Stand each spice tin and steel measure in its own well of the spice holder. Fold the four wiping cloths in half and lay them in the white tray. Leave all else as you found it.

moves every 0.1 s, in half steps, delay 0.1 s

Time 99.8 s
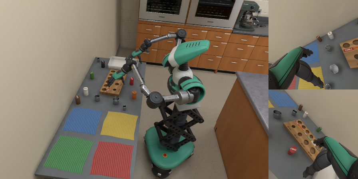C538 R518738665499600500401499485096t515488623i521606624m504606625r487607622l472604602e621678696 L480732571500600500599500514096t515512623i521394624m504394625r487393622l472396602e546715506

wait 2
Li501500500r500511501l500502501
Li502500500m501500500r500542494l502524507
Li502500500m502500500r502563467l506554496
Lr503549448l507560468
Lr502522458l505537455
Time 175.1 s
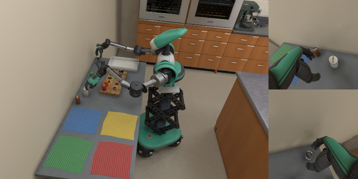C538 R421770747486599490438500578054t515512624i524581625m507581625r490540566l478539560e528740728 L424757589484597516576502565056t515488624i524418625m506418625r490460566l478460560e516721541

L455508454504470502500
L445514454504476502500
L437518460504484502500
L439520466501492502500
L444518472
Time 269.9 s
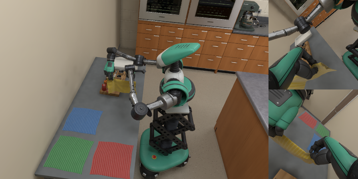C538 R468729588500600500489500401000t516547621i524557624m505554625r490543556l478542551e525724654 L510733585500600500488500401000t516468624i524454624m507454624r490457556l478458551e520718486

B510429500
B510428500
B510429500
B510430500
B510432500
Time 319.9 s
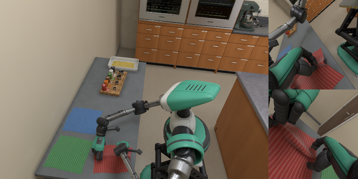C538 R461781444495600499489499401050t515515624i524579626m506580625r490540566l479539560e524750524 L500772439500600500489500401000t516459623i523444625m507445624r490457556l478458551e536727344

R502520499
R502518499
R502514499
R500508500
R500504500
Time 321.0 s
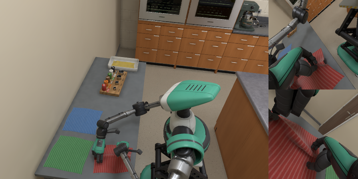C538 R461787444496600498489498401049t515515624i524579626m506579625r490540566l479539560e525752523 L500772439500600500489500401000t516459623i523444625m507445624r490457556l478458551e536727344

Ri500494500m500495500
Rt500505500i500494500m500495500
Rt500504500i500494500m500495500
Rt500504500i500494500m500495500
Rt500505500i500494500m500495500
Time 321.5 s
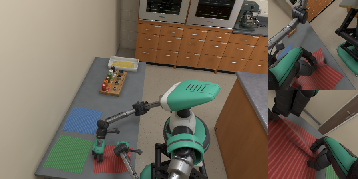C538 R461787444496600498489498401035t515521625i524570626m506571625r490540566l479539560e525752523 L500772439500600500489500401000t516459623i523444625m507445624r490457556l478458551e536727344

Rt500505500i500494500m500495500
Rt500505500i500494500m500495500
Rt500506500i500494500m500495500
Rt500506500i500494500m500495500
Rt500506500i499493500m500495500
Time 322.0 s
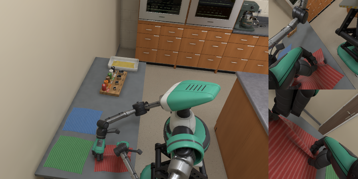C538 R461787444495600498488498401020t515526625i524560626m506563625r490540566l479539560e525752523 L500772440500600500489500401000t516459623i523444625m507445624r490457556l478458551e536727344

Rt500507499i499493499m500495500
Rt500507499i500493499m500495500
Rt500507500i500494500m500495500
Rt500505500i500495500m500495500
Rt500505500i500495499m500495500
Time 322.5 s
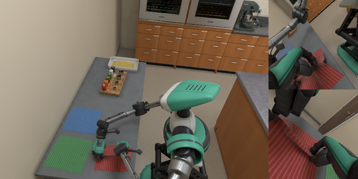C538 R461787444495600498488498401003t515535625i524551626m506555625r490540566l479539560e525752523 L500772439500600500489500401000t516459623i523444625m507445624r490457556l478458551e536727344

Rt500507500m500495500
Rt500507499m500494499
Rt500505499i499497499m500498499
Rt501510497i498495498m499496498r500500499l500500499
Rt501515495i497493497m499494496r500500497l500500498
Rt501517494i497492497m499492496l501500497
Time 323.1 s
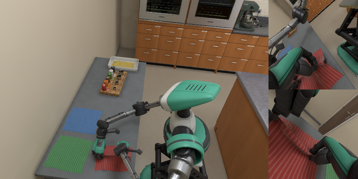C538 R461787444495600498488498401000t515537626i525550626m506552626r490540565l479539559e525752523 L500772439500600500489500401000t516459623i523444625m507445624r490457556l478458551e536727344

Rr500500497
Rr500500497l501501497
Rr500500497
Rr500500497l500500498
Rr500500497l500500498
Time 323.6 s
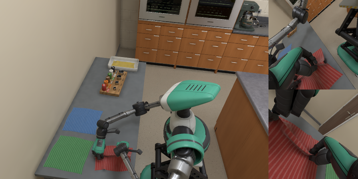C538 R461787444496600498488498401000t515537625i525549625m506551626r490540561l479540555e525752523 L500772439500600500489500401000t516459623i523444625m507445624r490457556l478458551e536727344

Rl500500498
Rr500501498l500501498
Rr500501498
Rl500501499
Rr499501499l500501499
R500498500
R500490500r500501499l500501499 L500496500
R497480500502500499500r500502499 L501492502
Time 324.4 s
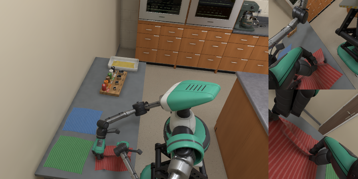C538 R461787444496600498488498401000t514537625i525549625m506551626r490541557l478541551e525752523 L500772439500600500489500401000t516459623i523444625m507445624r490457556l478458551e536727344

R494468499502500496500 L501486502
R494460499502500496500 L501484502
R496456498502500496500 L501482502
R496456498 L503480500
R496456501500500497500t502516495 L500478500
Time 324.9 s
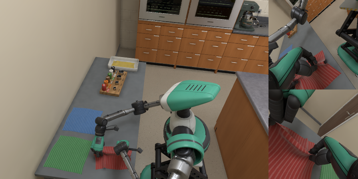C538 R460778444498600500488500401000t514537625i525548625m506551626r490543556l478542551e522748521 L500768440500600500489500401000t516459623i523444625m507445624r490457556l478458551e536727344

R498456501 L500476500
R499456498 L501474502
R499454498 L501474502
R498454501 L501470502
R500456500 L500466500
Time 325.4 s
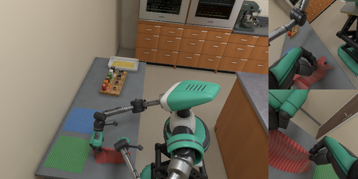C538 R459767444500600500488500401000t514537625i525548625m506551626r490543556l478542551e520742520 L500762440500600500489500401000t516459623i523444625m507445624r490457556l478458551e535725344

R500456500 L500464500
R500456500 L500462500
R500456500 L501458502
R500456500e492472499 L501456502
R500456500 L500456500
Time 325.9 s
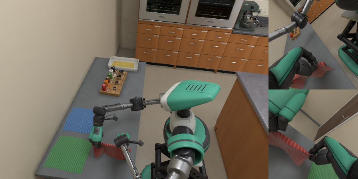C538 R459755444499600500488500401000t514538625i525548625m506551626r490543556l478542551e518737519 L500752440500600500489500401000t516459623i523444625m507445624r490457556l478458551e533723345

R498456501 L500456500e492482503
R500456500 L500456500
R502456499 L500456500
R500456500 L502456499
R500456500 L502456499
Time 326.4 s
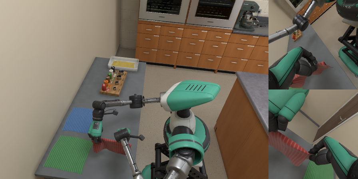C538 R459743444500600500489500401000t514538625i525548625m506551626r490543556l478542551e516730518 L500741440500600500489500401000t516459623i523444625m507445624r490457556l478458551e531719346

R500460500 L501460502
R500468500 L501468502
R501476502 L500476500
R501482502 L500482500
R500488500 L500490500
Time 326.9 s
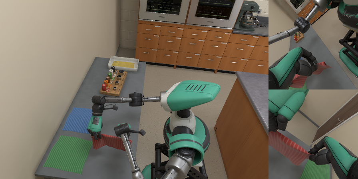C538 R459734444500600500489500401000t514538625i525548625m506551626r490543556l478542551e515724516 L500731440500600500489500401000t516459623i523444625m507445624r490457556l478458551e529717348

hold
hold
hold
hold
hold
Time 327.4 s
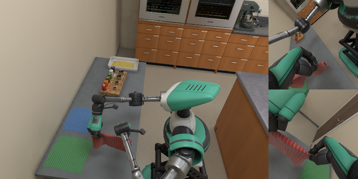C538 R459733444500600500489500401000t514538625i525548625m506551626r490543556l478542551e515723516 L500730440500600500489500401000t516459623i523444625m507445624r490457556l478458551e528716348

hold
hold
hold
hold
hold
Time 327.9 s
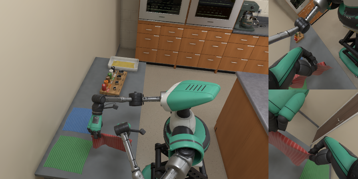C538 R459733444500600500489500401000t514538625i525548625m506551626r490543556l478542551e515723516 L500730440500600500489500401000t516459623i523444625m507445624r490457556l478458551e528716348

hold
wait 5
B500498500
B501495500
R501500502 B501489500
B501483500
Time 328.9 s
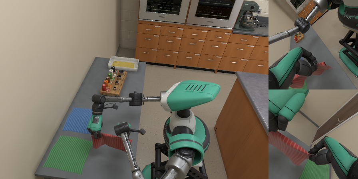C538 R459733444500600500489500401000t514538625i525548625m506551626r490543556l478542551e515723517 L500730440500600500489500401000t516459623i523444625m507445624r490457556l478458551e528716349

B502477500
B503472500
B503467500
B503462500
B504457500
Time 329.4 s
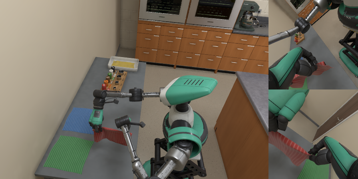C538 R459733457500600500489500401000t514538625i525548625m506551626r490543556l478542551e515723530 L500730453500600500489500401000t516459623i523444625m507445624r490457556l478458551e528716362

B505452500
B505448501
B505444501
B506441500
B506437500
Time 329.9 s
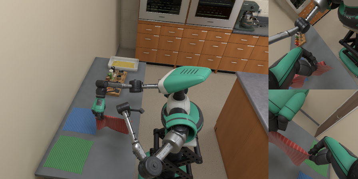C538 R460733483500600500489500401000t514538625i525548625m506551626r490543556l478542551e516723556 L501730480500600500489500401000t516459623i523444625m507445624r490457556l478458551e529716388

B506434500
B506432500
B507430500
B507428501
B507426501
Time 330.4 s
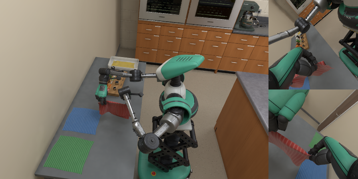C538 R460733519500600500489500401000t514538625i525548625m506551626r490543556l478542551e516723592 L502730515500600500489500401000t516459623i523444625m507445624r490457556l478458551e530716424

B507425500
B507425500
B507425500
B507425500
B507426500
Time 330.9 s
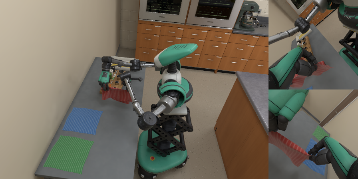C538 R461733559500600500489500401000t514538625i525548625m506551626r490543556l478542551e517723632 L502730556500600500489500401000t516459623i523444625m507445624r490457556l478458551e530716464

B507427500
B507429500
B506431501
B506433501
B506436500
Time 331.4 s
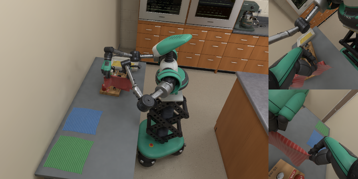C538 R461733598500600500489500401000t514538625i525548625m506551626r490543556l478542551e517723670 L503730595500600500489500401000t516459623i523444625m507445624r490457556l478458551e531716503

B506439500
B505443500
B505447500
B505451500
B504455500
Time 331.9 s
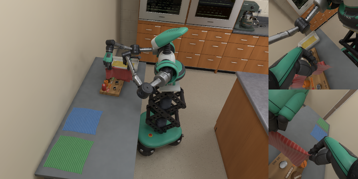C538 R462733630500600500489500401000t514538625i525548625m506551626r490543556l478542551e517724702 L503730627500600500489500401000t516459623i523444625m507445624r490457556l478458551e531716535

B503460500
B503465500
B503471501
B503476500
B502481500
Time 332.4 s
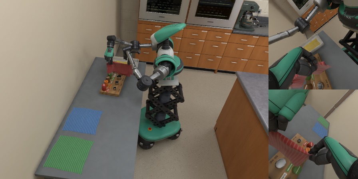C538 R462733651500600500489500401000t514538625i525548625m506551626r490543556l478542551e518723723 L504730647500600500489500401000t516459623i523444625m507445624r490457556l478458551e532716555

B501487500
B500493500
hold
hold
hold
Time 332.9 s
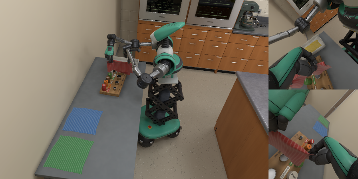C538 R463733657500600500489500401000t514538625i525548625m506551626r490543556l478542551e518723729 L504730653500600500489500401000t516459623i523444625m507445624r490457556l478458551e532716562

hold
hold
hold
hold
hold
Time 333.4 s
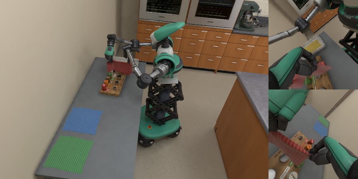C538 R462733657500600500489500401000t514538625i525548625m506551626r490543556l478542551e518723729 L504730653500600500489500401000t516459623i523444625m507445624r490457556l478458551e532716561

hold
hold
hold
hold
hold
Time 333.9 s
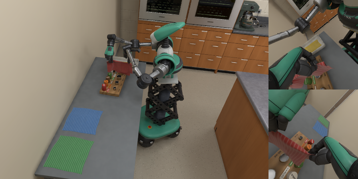C538 R462733656500600500489500401000t514538625i525548625m506551626r490543556l478542551e518723729 L504730653500600500489500401000t516459623i523444625m507445624r490457556l478458551e532716561

hold
hold
hold
hold
hold
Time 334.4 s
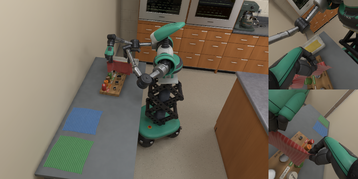C538 R462733656500600500489500401000t514538625i525548625m506551626r490543556l478542551e518723729 L504730653500600500489500401000t516459623i523444625m507445624r490457556l478458551e532716561

hold
hold
hold
hold
hold
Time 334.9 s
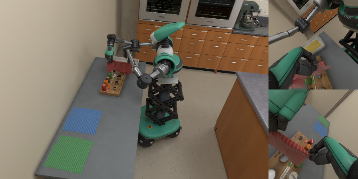C538 R462733656500600500489500401000t514538625i525548625m506551626r490543556l478542551e518723729 L504730653500600500489500401000t516459623i523444625m507445624r490457556l478458551e532716561

hold
hold
hold
hold
R502500513501500502500 L502498513
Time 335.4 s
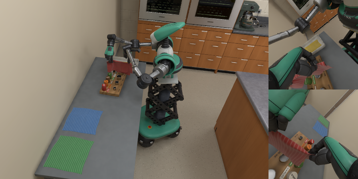C538 R462733656500600500489500401000t514538625i525548625m506551626r490543556l478542551e518723729 L504730653500600500489500401000t516459623i523444625m507445624r490457556l478458551e532716561

R503500528501500504500 L503498528
R506500545499500506500 L504498545
R506500558500500507500 L506498558
R508500564500500507500 L507498562
R508498564500500507500e512508559 L508498561
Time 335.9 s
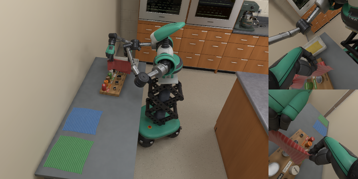C538 R463733665495600501489500401000t514538625i525548625m506551626r490543556l478542551e519727737 L504730661500600500489500401000t516459623i523444625m507445624r490457556l478458551e526716567

R508500561500500507500e514498565 L508498561
R508500561502500506500e517500560 L507498562
R508500561502500506500 L507498562
R507500562502500509500 L506498561
R507502562502500509500 L507498560
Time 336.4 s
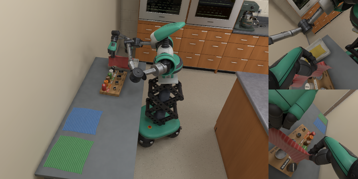C538 R465733682488599501489500401000t514538625i525548625m506551626r490543556l478542551e523729752 L506729678500600500489500401000t516459623i523444625m507445624r490457556l478458551e517715579

R508500561500500507500 L508498561e476486548
R508500561502500506500 L507498562e477486550
R507500562502500506500 L506500561e480488550
R506504561501500504500 L506502561e483490550
R506504561500500503500 L507504560
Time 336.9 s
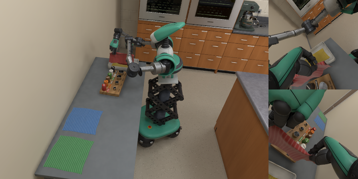C538 R467733698481598503489500401000t514538625i525548625m506551626r490543556l478542551e530732764 L508729694500600500489500401000t516459623i523444625m507445624r490457556l478458551e510712593

R506510558 L506510558
R505514556 L506514555
R503522548 L503520548
R503530538 L503530538
R504540525 L502542526501500502500
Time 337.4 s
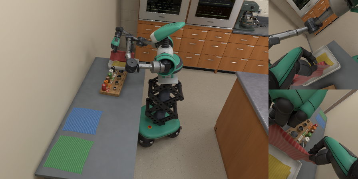C538 R468737714479598502488500401000t514538625i525548625m506551626r490543556l478542551e537735773 L509733710500600499489500401000t516459623i523444625m507445624r490457556l478458551e507711606

R502548516 L502548516
R502548509 L502548509
R501544504 L502544503e500516497
R502534503 L501534502e501510494
R501524502 L501522502
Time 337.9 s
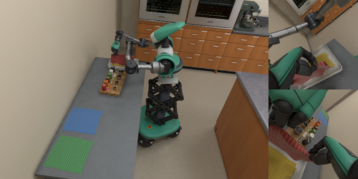C538 R469749718480598502488500401000t514538625i525548625m506551626r490543556l478542551e542741776 L510745714500600500489500401000t516459623i523444625m507445624r490457556l478458551e506716609

R501512502 L501512502
hold
hold
hold
hold
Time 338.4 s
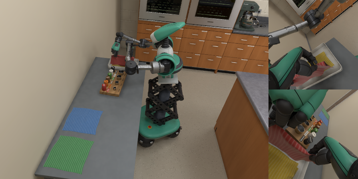C538 R469752718480598502489500401000t514538625i525548625m506551626r490543556l478542551e543742777 L510748714500600500489500401000t516459623i523444625m507445624r490457556l478458551e506717608

hold
hold
R500502500 L500502500
R500504500 L500506500
R500506500 L501512502
R501508502 L501516502500502500500
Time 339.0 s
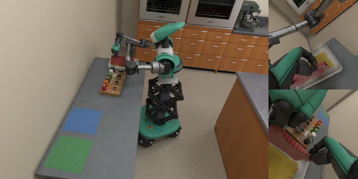C538 R469752718480598502488500401000t514538625i525548625m506551626r490543556l478542551e543742777 L510749714500600500489500401000t516459623i523444625m507445624r490457556l478458551e506717608

R501510504 L501518504
R499510508 L500516507
R497508510 L500514510
R499508508 L498514511
R498508507 L497514510
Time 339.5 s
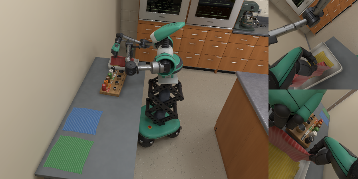C538 R468755720480598502488500401000t514538625i525548625m506551626r490543556l478542551e545743777 L510753716500600500488500401000t516459623i523444625m507445624r490457556l478458551e506720609

R498510507501498502500 L499514508
R498512507 L498516507
R498512507500500500500 L496516505
R498510504 L498514504
R498508504 L498512504
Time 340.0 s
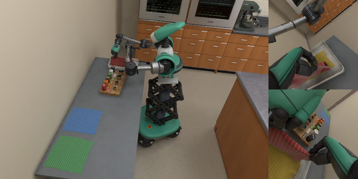C538 R468758722479598503489500401000t514538625i525548625m506551626r490543556l478542551e546744778 L509757718500600500488500401000t516459623i523444625m507445624r490457556l478458551e506722611

R497506502 L500510503
R498504501 L500506500
L500502500
hold
hold
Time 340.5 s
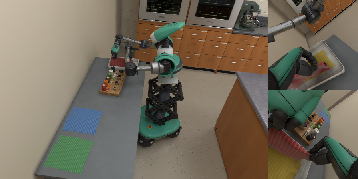C538 R467760722479598503489500401000t514538625i525548625m506551626r490543556l478542551e546744778 L508759719500600500488500401000t516459623i523444625m507445624r490457556l478458551e506723612

hold
hold
R501502504 L501502504
R503506510 L502508509
R503510518 L504512515
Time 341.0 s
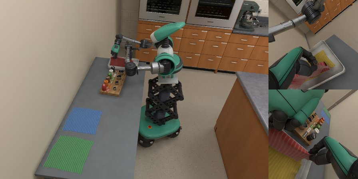C538 R467760723479598503489500401000t514538625i525548625m506551626r490543556l478542551e546744778 L508760719500600500488500401000t516459623i523444625m507445624r490457556l478458551e506723612

R504514522 L504516519500498500500
R504516522 L503516520
R504514522 L504516522e499500518
R504514522 L502516523
R502514523 L502514523
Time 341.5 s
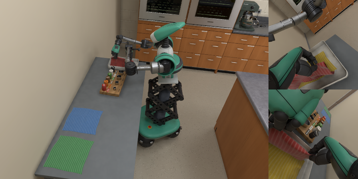C538 R468763728479598502489500401000t514538625i525548625m506551626r490543556l478542551e549745780 L509764724500600500489500401000t516459623i523444625m507445624r490457556l478458551e506724616

R502514523 L503514520
R504514522 L503516520
R504514522 L503516520
R501514522 L503514520
R503516520 L503516520
